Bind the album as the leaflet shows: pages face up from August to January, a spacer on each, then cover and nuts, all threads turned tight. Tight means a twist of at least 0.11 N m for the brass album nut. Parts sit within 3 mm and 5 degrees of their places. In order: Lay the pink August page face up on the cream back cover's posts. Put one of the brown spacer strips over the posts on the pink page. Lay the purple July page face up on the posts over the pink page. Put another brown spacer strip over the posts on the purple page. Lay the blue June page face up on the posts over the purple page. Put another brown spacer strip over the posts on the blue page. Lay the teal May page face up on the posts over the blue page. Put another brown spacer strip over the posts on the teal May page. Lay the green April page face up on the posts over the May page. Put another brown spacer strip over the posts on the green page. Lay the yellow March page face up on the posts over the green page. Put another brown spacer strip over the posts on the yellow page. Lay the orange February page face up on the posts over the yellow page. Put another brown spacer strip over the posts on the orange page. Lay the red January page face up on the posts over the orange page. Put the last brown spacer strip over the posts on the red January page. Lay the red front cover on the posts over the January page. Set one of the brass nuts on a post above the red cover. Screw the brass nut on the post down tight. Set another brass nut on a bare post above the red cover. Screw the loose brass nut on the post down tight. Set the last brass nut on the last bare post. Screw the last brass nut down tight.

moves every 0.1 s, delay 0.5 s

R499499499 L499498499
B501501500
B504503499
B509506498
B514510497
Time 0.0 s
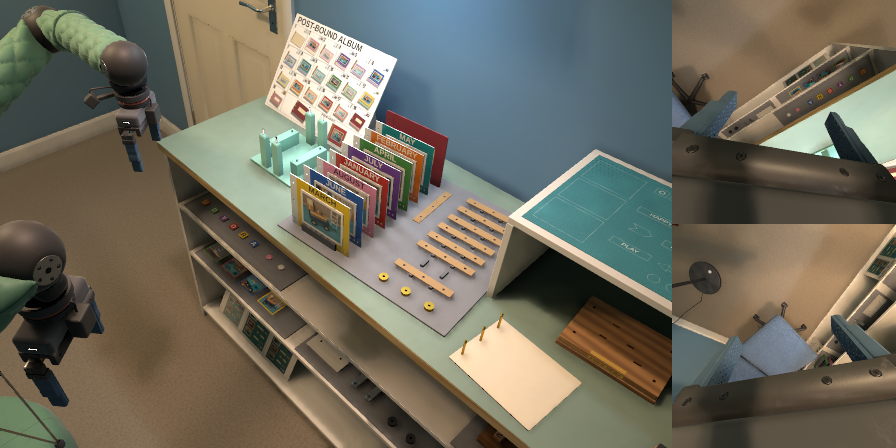C543 R410675364500600500510500599110e338637262 L398685509500600500510500599110e315651602

B518513497
B521515496
B525518495
B530521493
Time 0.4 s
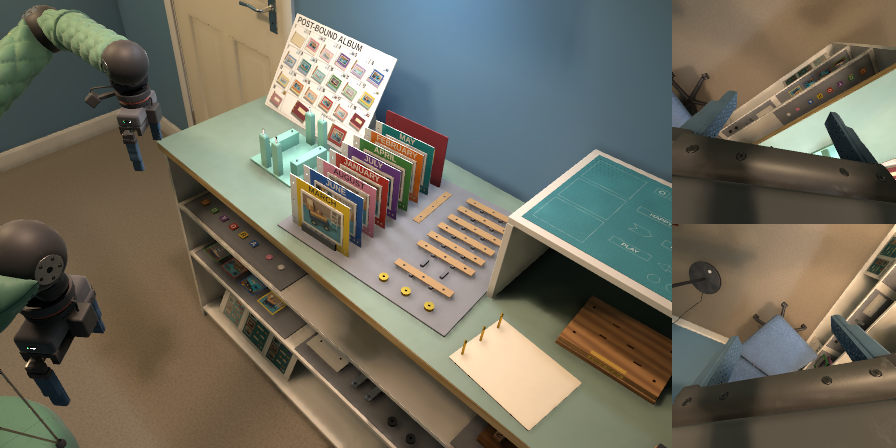C543 R411674365500600500510500599110e339637262 L399684510500600500510500599110e316651602

B533523493
L499499499 B536525493
B538527492
B539528492
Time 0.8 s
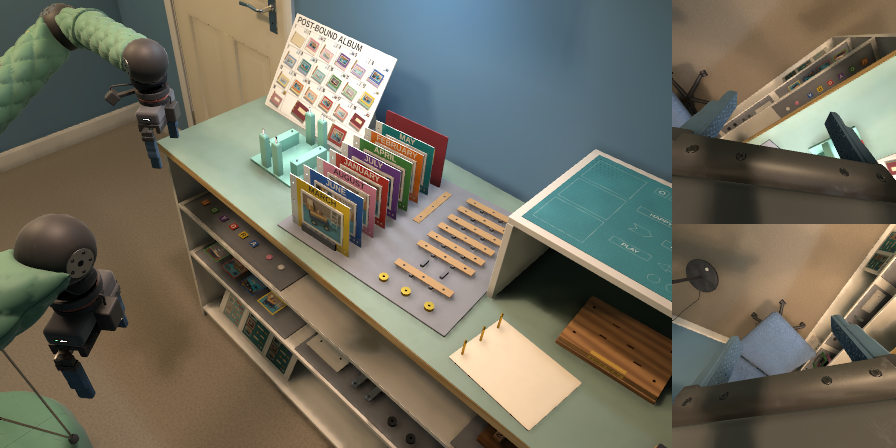C543 R419675368500600500511500599110e345637266 L409685513500600500511500599110e325651606

B542530492
B543530491
B543530491
B543530492
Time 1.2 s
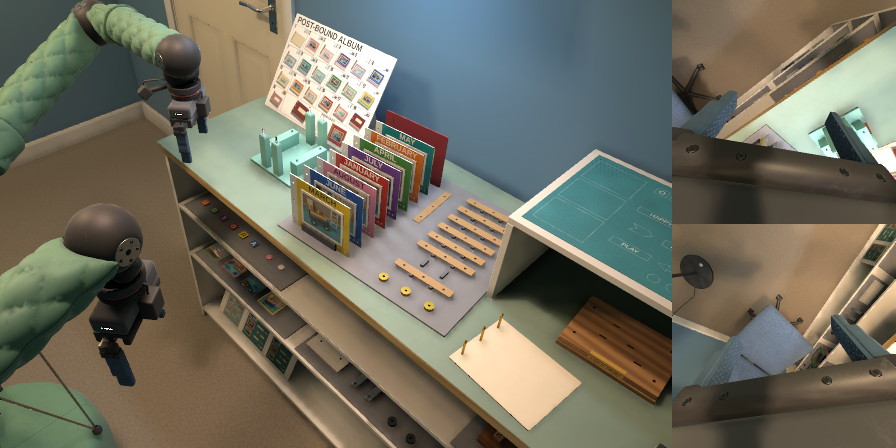C543 R433675373500600500513500599110e356637272 L426685518500600500513500599110e343651612

B542530492
B541529492
B539528492
B537526492
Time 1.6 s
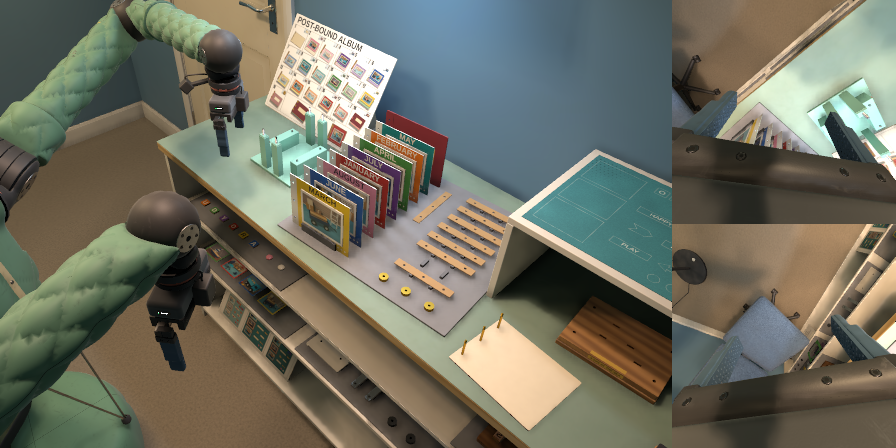C543 R450675378500600500516500599110e370637279 L447685524500600500516500599110e366651620

B534524493
B532522494
B528519494
B524517495
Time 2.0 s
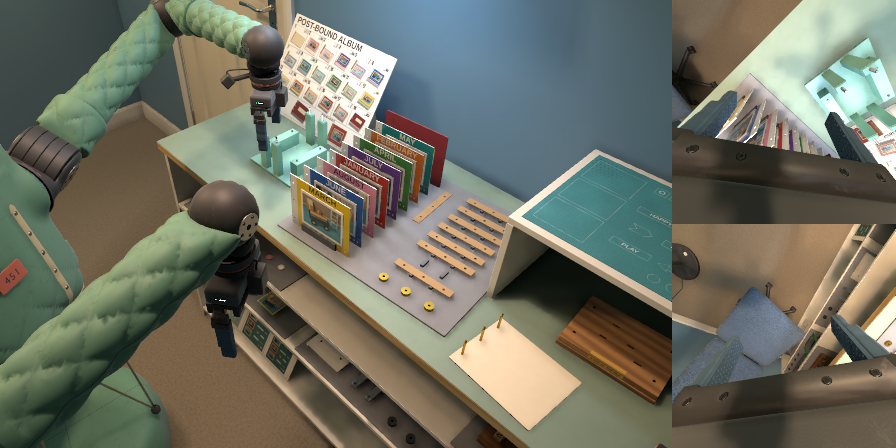C543 R468675384500600500518500598110e386637287 L468685530500600500518500598110e390651628

B520515496
B516512497
B511508497
B507505498
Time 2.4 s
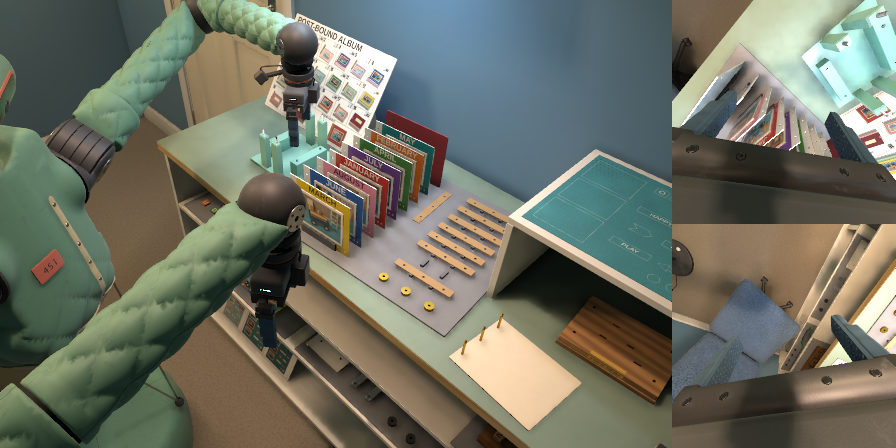C543 R482675388500600500520500598110e398637293 L485685533500600500520500598110e409651633

hold
hold
hold
hold
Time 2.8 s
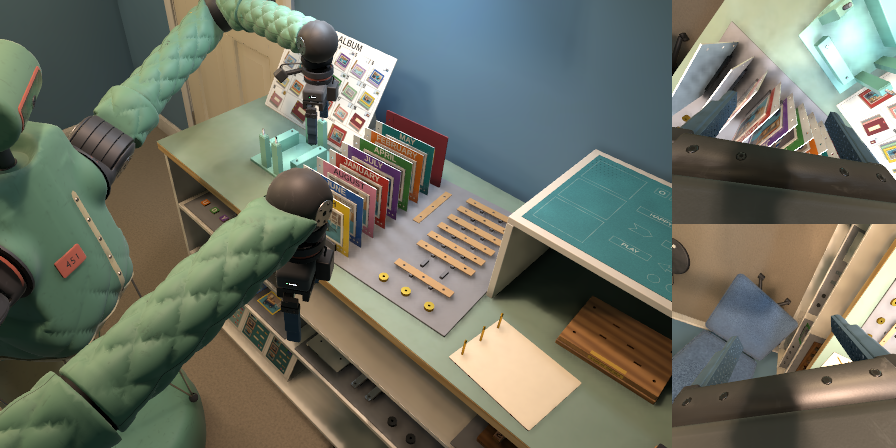C543 R490675390500600500521500598110e406637296 L494685536500600500521500598110e421651637

hold
R499499499500500500460 L502497499500500497460
R498499499500500500460 L504494497501500494460
R497498500502502500460 L507490496502500489460
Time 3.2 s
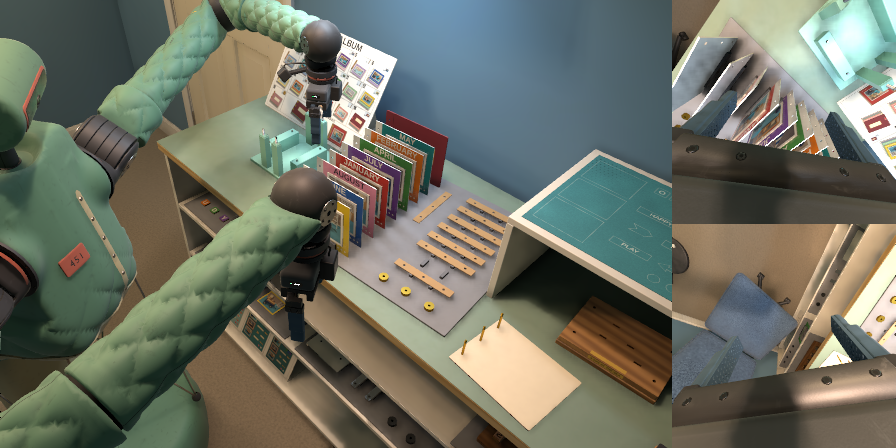C543 R491675390500600500522500598110e407637297 L496684535500600500522500598110e424651637

R496498503504504499460 L512487494503501485460
R494498506507508499465 L516485493503502482460
R493498508510511499500 L517484493503503481463
R492498510512514499500 L518483491503504480500e506500497
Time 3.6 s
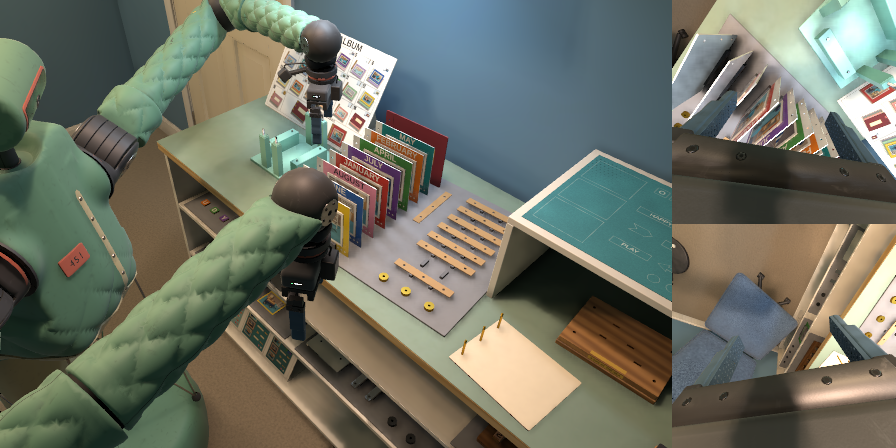C543 R491675390500600500522500598096e408637297 L497684536502600500521500598110e424652637

R492498511513515500500 L517483490504505481500e508501497
R492498511513515500500 L517483489504506481500e507498496
R493498511514515500500 L516483487504507481500
R493498511514515501500 L514482485504508481500
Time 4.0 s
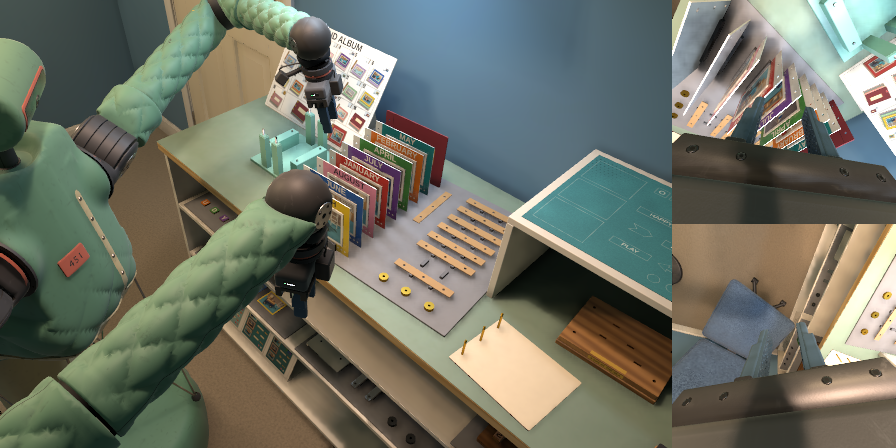C543 R490674392501600507530493595031e406638295 L502680533524597503522491597037e424650637

R494498511513515501500e492509492 L513483483505509482500
R495499511513515502500e492509492 L513483482505510483500
R496498511514515502500e492510492 L512483480505511483500
R496499510514515502500 L510484477504512484500
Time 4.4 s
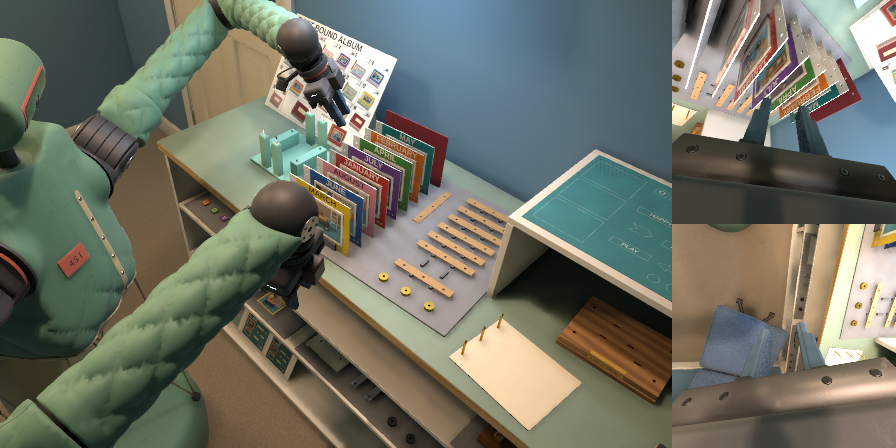C543 R487674397505597524549477584031e402641291 L510673529550587505526480595032e425650636

R497498510514515502500 L509484475504512484500
R497498510514514503500 L509485474505513485500
R498498510514514504500 L508486473505513485500e508494494
R499498510513514504500 L507487473505514486500
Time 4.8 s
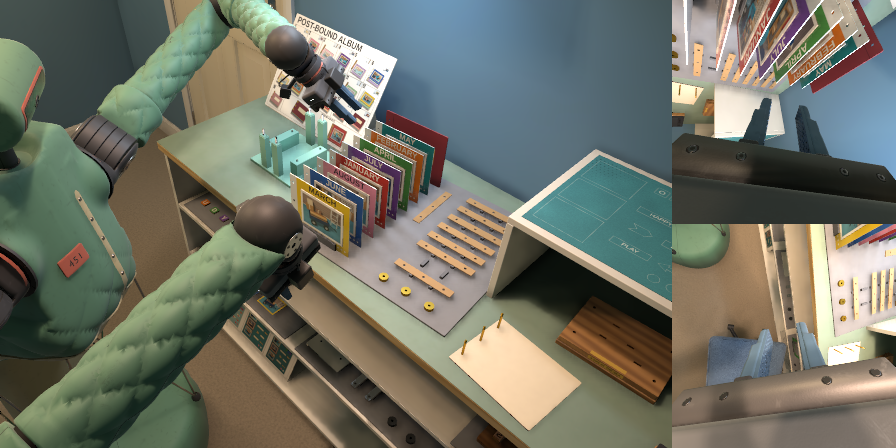C543 R485674402510591540566463566031e397645287 L516666522570571502531467589032e427648635

R500498510513514504500 L505487471504514486500
R501498510514514504500e495508495 L504489470504515487500
R502499510514514504500e495506496 L504489469504515487500
R502499510514513504500 L504490470504515487500
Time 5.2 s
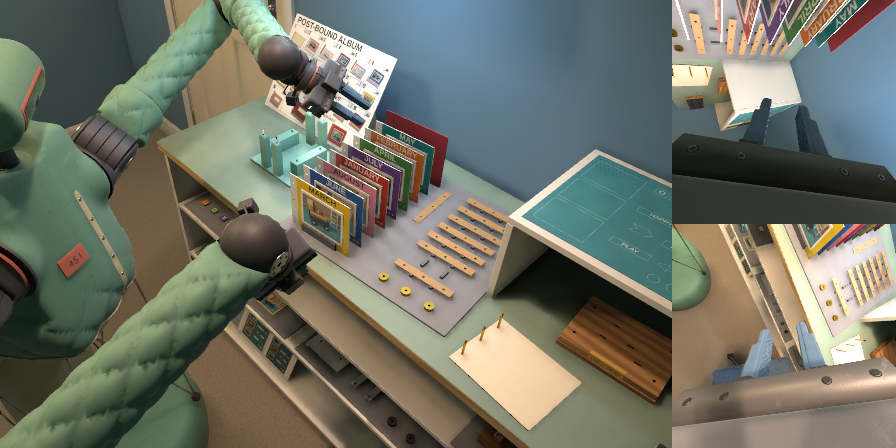C543 R485674407518582555579455542031e393649284 L520661512583554492538454580032e429647633

R503499509514513504500 L503492470504515487500e511499493
R505500509514513505500 L503492469504515488500
R506500510514513505500 L502493468504516488500
R507501510515513506500 L502494470504516488500
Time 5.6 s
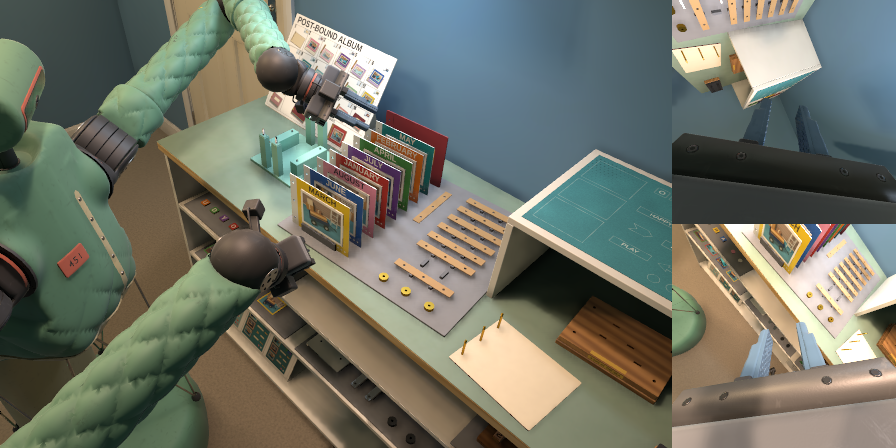C543 R486673411526571565588455515031e390652281 L523656499589538476543441568032e432646631

R507501509515512505500 L502495472504516487500
R509501508515511505500 L502496474504516487500e512505494
R510502508515511505500 L502498476503516488500e512506494
R511503508516511506500 L502499478503516487500
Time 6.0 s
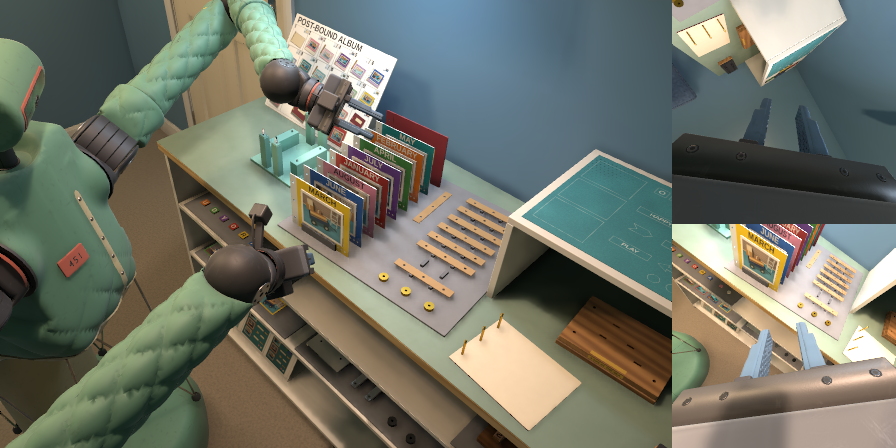C543 R488674415535559573591460489031e387654280 L524653486588524459545430555032e435645629

R512505508516511506500 L501501480504515487500
R514506507516510506500e508493505 L502502484504515487500
R515506506517509506500 L502502488504515486500
R516508505517508506500 L502504493504514486500
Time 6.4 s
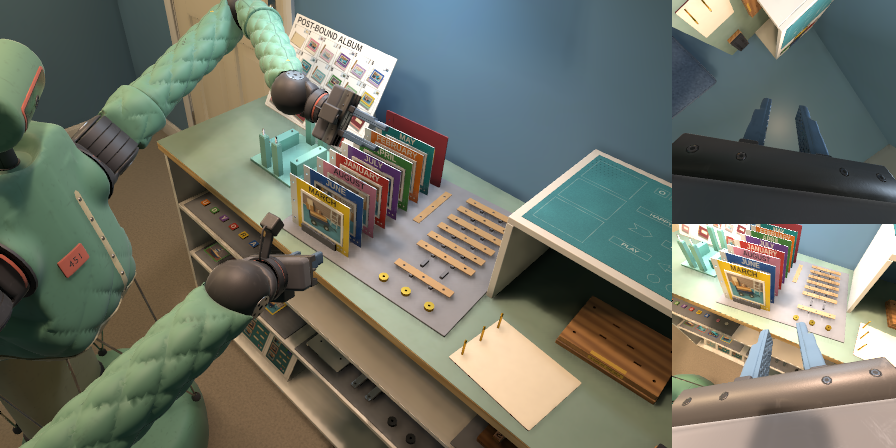C543 R492675419543546577590472466031e387656279 L526652475580512441542419540032e439647626

R516510504517508506500 L502505498504513486500
R517511503518507506500 L502507503506513485500
R517511502518506505500 L502509508507512485500
R517515500518504506500 L501510511508511486500
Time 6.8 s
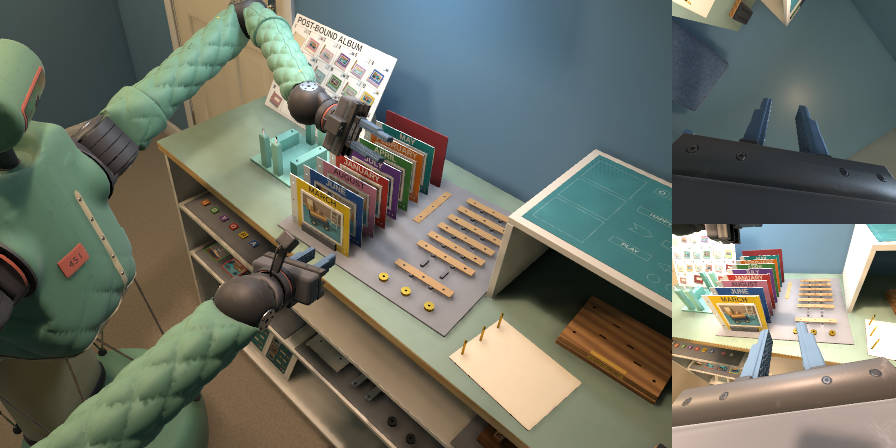C543 R498677422552532580585490448031e389653281 L527653467566502425534410527032e443651625

R517515497518503505500e521553494 L501510514509510486500
R517517494519502506500e519559494 L499511516510510486500
R516517493519500506500e517556496 L498512519512509487500e492511507
R515517492519498506500e515550499 L496513522513508488500e490504507
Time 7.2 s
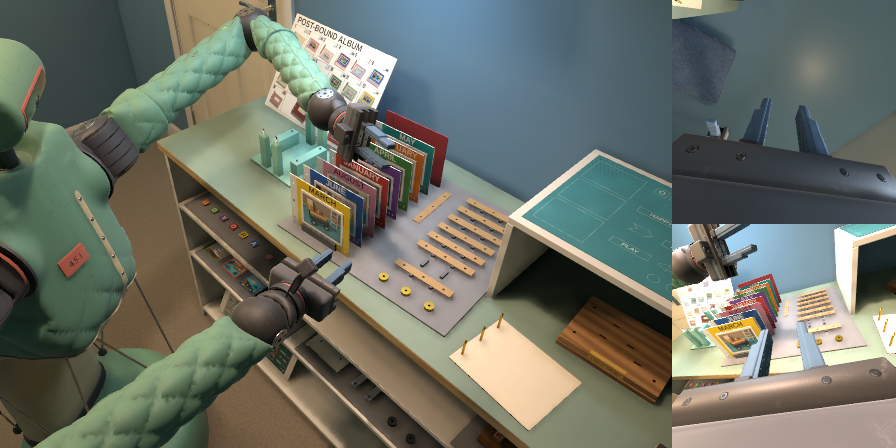C543 R505682423558516580579511440031e392645285 L528656467551496414518403515032e445661627

R514515491519498506500e514536503 L495513522514508488500
R515515489519497507500 L493513522515508489500
R515514488519496507500 L493514522516507490500
R516512486518495507500 L492513520517507491500
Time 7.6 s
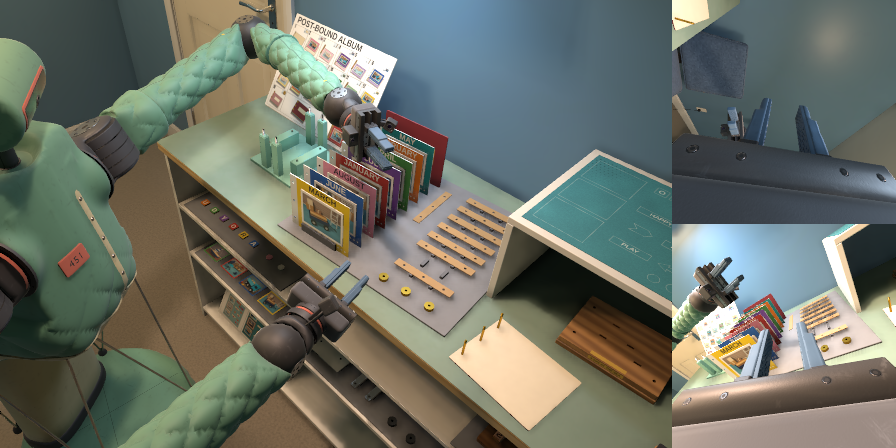C543 R513689422560499580575534444031e399661283 L529662473537499407499400501032e442668631

R516510485518495508500 L490513519517507491500
R518506485517495508500 L489512518517506492500
R518504485517496509500e515508509 L489512518518506492500
R520501485517496509500e516507510 L489511517518506492500e496489500
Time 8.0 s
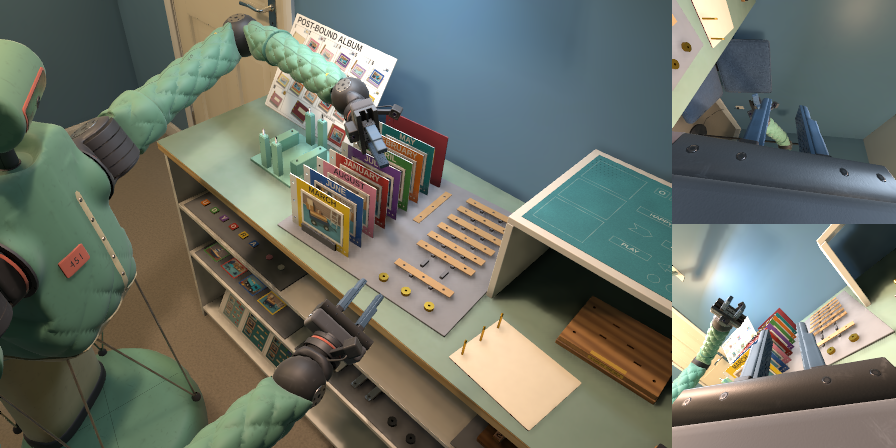C543 R520696418558483580573554458031e404676283 L527668483527512405481403482032e436669635

R521498486518496509500 L488511516518506493500
R523495486518496509500 L486510515519506493500
R524495486517496509500 L486511514519505493500
R526491486517496509500 L486509513518505493500
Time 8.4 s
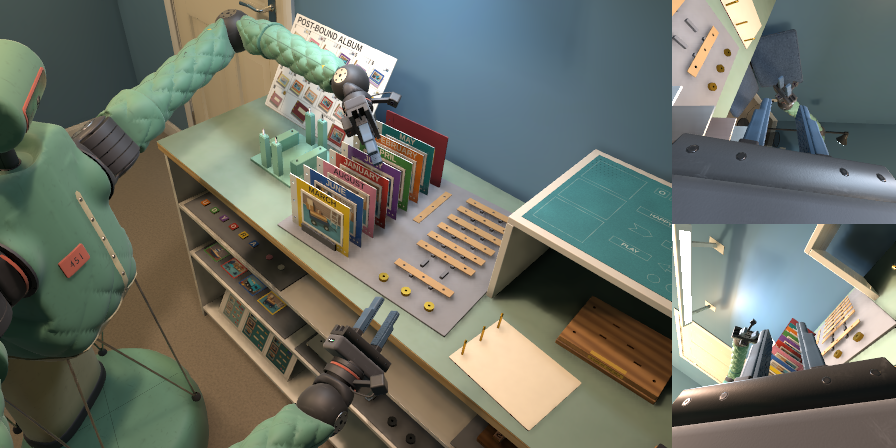C543 R528700412555469578568570480031e408681285 L524674491522532408467414462032e431667638

R527489486517496509500e520509514 L486509513519505494500
R526488487516496507500e520508514 L486509513519505494500
R525488488516496506500e519507514 L485507512519505493500
R519493490512497505500e516508512 L485508513519504494500
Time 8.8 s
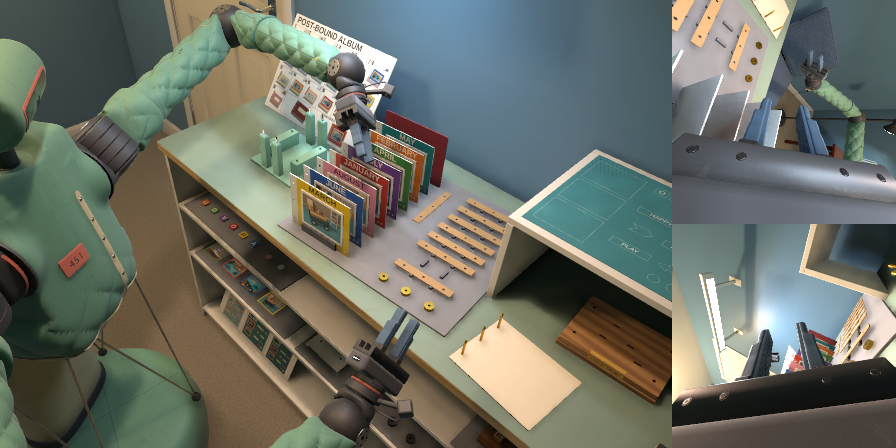C543 R537700406555457572559581503031e413685288 L519680498519553417453430445032e427664639

R512493494508498503500 L486505512518504494500
R504495496 L490503507512503496500
R501498498502500501500
R499498499 L499499500
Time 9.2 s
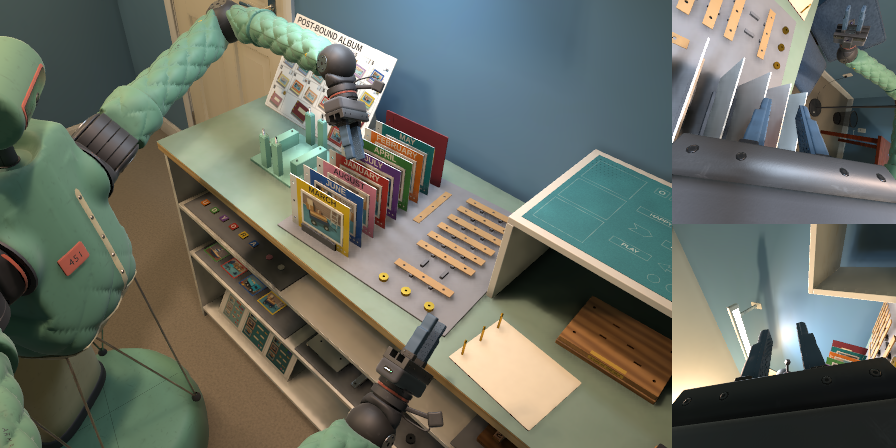C543 R548696400555447564549583527031e420687292 L514684504520571432443452433032e425661639

R499499500500500500500
hold
hold
R498498499 L498498498
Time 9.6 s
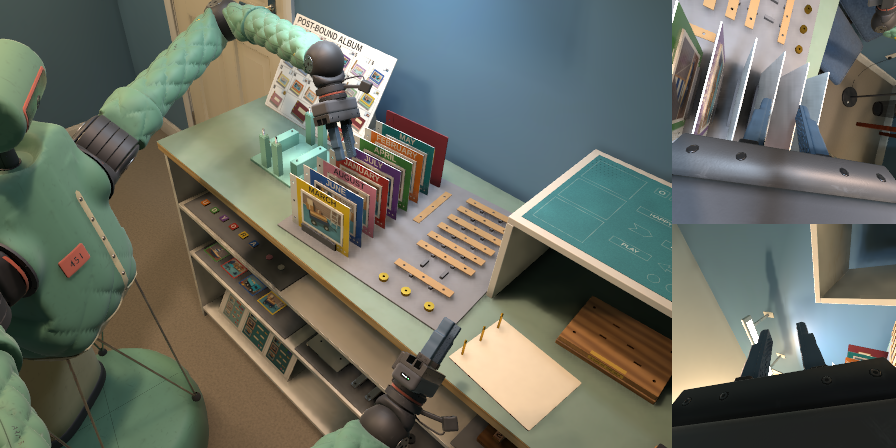C543 R553694398556443560544582537031e423689295 L510687509523582447437471428032e424659639

R498497499 L497497498
R498497499
hold
hold
L493501504507501497500
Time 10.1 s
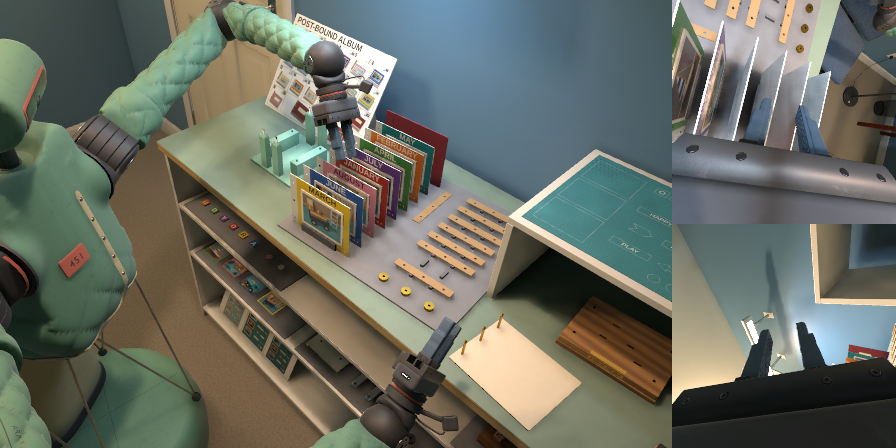C543 R553694398556443560544582537031e423689295 L510687509523582447437471428032e424659639

L488503510515503494500
L485504512518503493500e505495496
L487503510516502494500e506495496
L490502508513502496500e506494496
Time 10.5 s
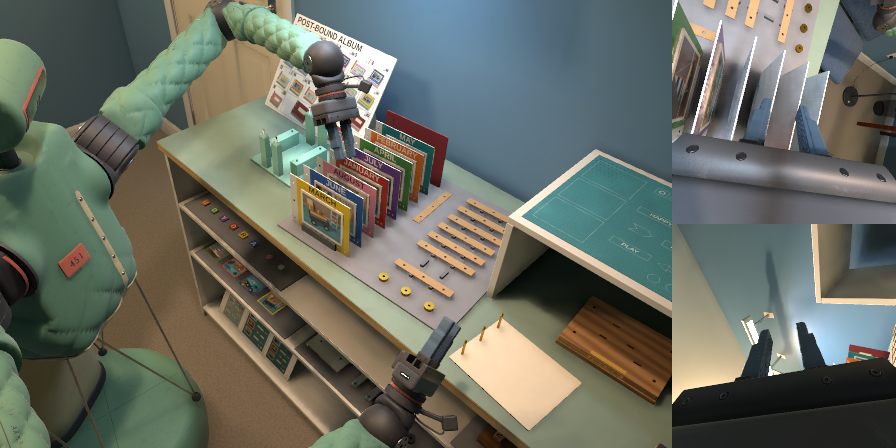C543 R553694398556443560544582537031e423689295 L510687508523582447437471428032e424659639

L494500505508502497500
L496500502504501499500
hold
hold
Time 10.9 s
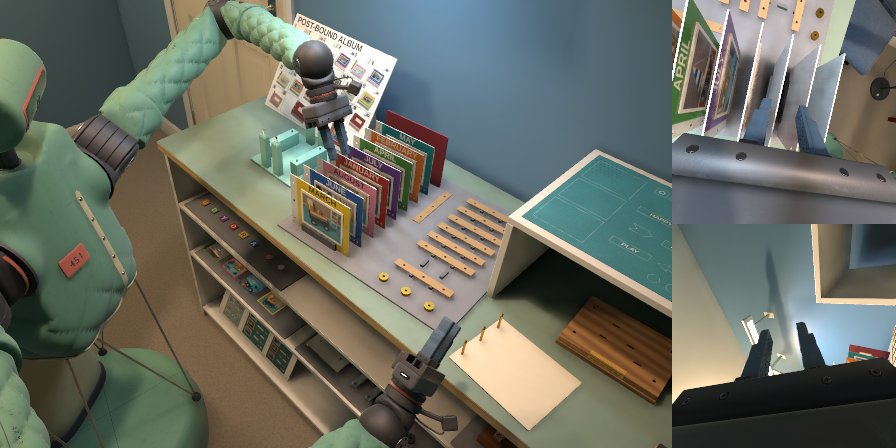C543 R553694398556443560544582537031e423689295 L505689512528588462433490427032e424658639

hold
L501504497
L503511495
L506520492
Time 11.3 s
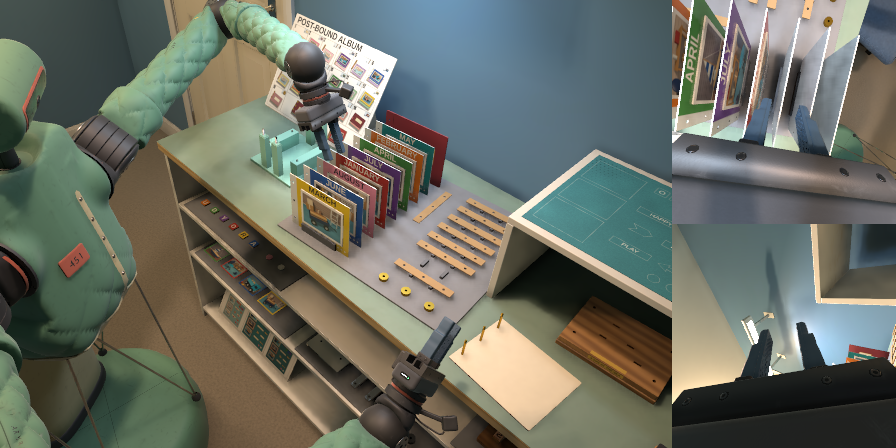C543 R553694398556443560544582537031e423689295 L504689515530591471431500427032e424657639

L508525491500500499500
L507522492
L505515494
L502507496
hold
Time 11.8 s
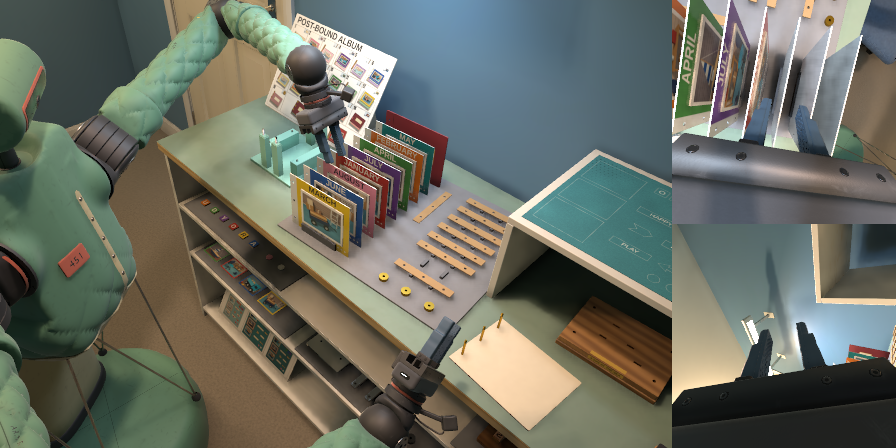C543 R553694398556443560544582537031e423689295 L504692514530591471431500427032e425657638

hold
L498498500500500500469
hold
hold
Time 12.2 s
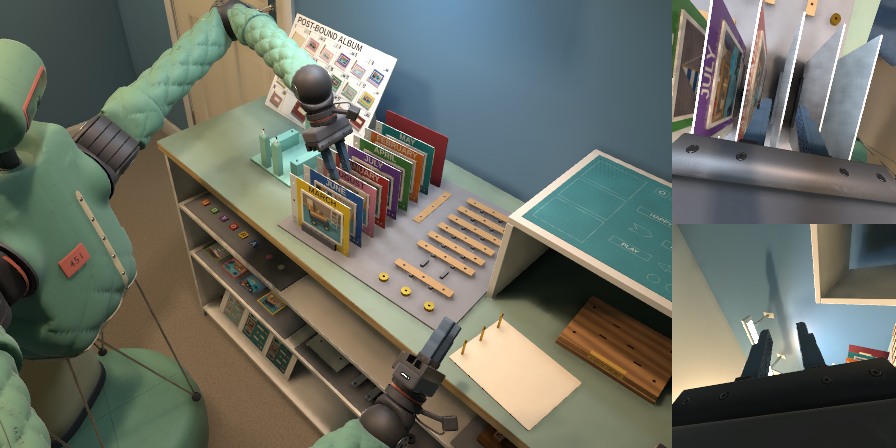C543 R553694398556443560544582537031e423689295 L508701511531591471431500427032e429658637

L499498499
hold
hold
L499492499500500500500e504492496
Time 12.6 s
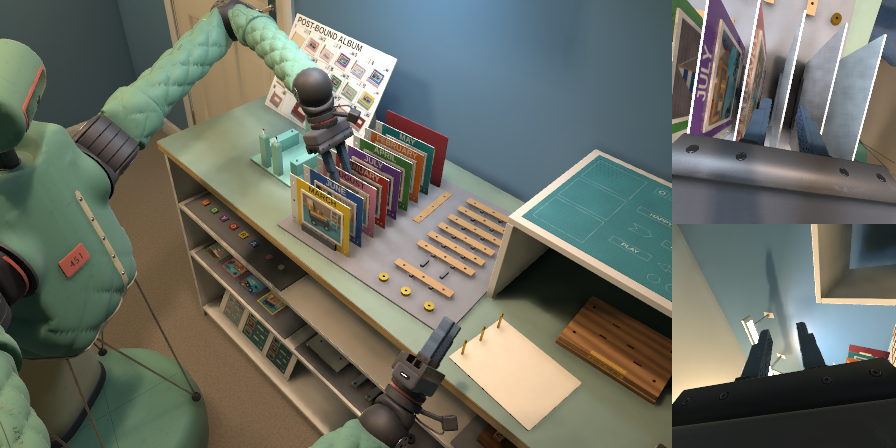C543 R553694398556443560544582537031e423689295 L508702510531591471431500427023e429658636

L499483499e503488495
L498468499
L498456499
L499448499
L499443499e504477490
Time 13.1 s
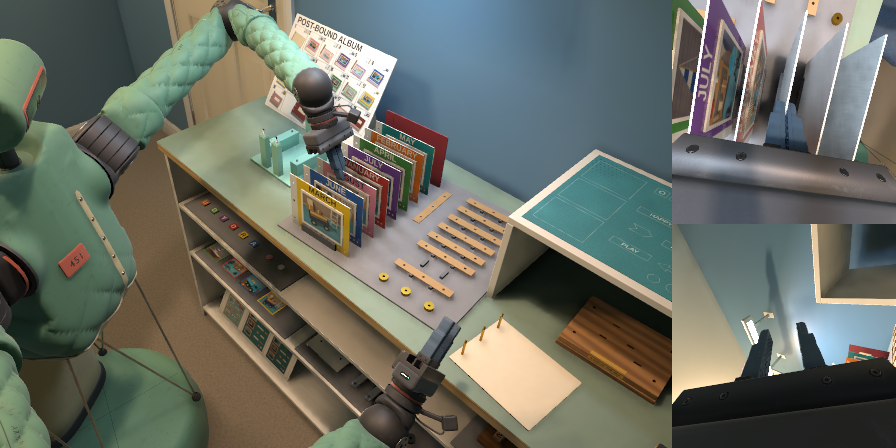C543 R553694398556443560544582537031e423689295 L508702511531591471431500427001e429658636

L499442499e503474489
L501445496e506474487
L512456486496500503500e516477482
L525471475492501507500e526477475
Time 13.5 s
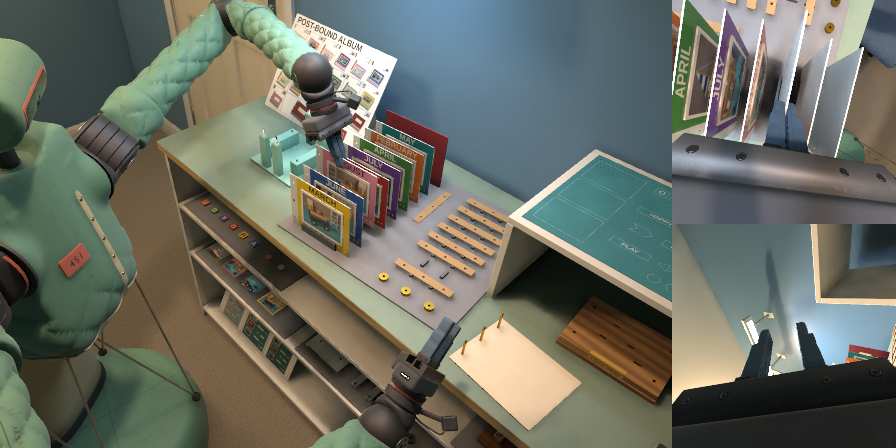C543 R553694398556443560544582537031e423689295 L508691511531591471431500427001e428653635

L535488467489501509500e534482471
L539497463488501510500e538488469
L539502462487501510500e540493468
L539502461487501510500e541497467
